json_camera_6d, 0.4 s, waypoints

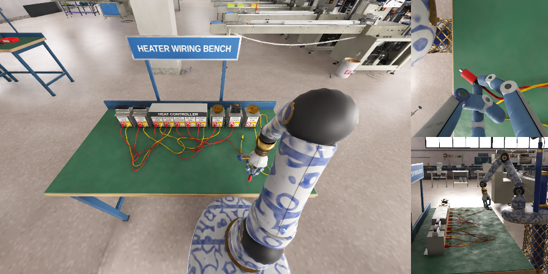R 235 187 704, -9 79 60, 41 -52 75, 14, tips 0 27 99, 9 1 146, -9 1 146. Base. Head 0 49. Camera 712, 0 -66 -75
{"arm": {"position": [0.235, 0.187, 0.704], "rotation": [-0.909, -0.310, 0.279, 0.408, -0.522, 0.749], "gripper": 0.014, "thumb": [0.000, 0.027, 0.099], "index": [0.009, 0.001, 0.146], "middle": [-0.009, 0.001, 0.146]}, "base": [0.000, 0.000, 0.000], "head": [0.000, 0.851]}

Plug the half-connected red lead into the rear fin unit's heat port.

{"arm": {"position": [0.250, 0.109, 0.697], "rotation": [-0.600, -0.598, 0.532, 0.775, -0.270, 0.572], "gripper": 0.000, "thumb": [0.000, 0.027, 0.099], "index": [-0.001, -0.001, 0.141], "middle": [0.001, -0.001, 0.141]}, "base": [0.000, 0.000, 0.000], "head": [0.010, 0.854]}
